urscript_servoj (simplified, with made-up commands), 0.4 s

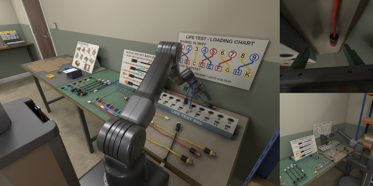R joints -11 73 53 -48 70 -53, 756 -65 51, 5 -71 -70, 100 -1 7, 79. Torso joints 466. Base. Camera -144 -256 605, 65 56 -51, 64 -76 -2
servoj([-0.1982, 1.2719, 0.9209, -0.8456, 1.2281, -0.9207])
rq_move(72)
set_torso([0.466])
set_base([0.000, 0.000, 0.0000])

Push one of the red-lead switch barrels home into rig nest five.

servoj([-0.1743, 1.3134, 0.9098, -0.8572, 1.1995, -0.9068])
set_base([0.000, 0.000, 0.0001])
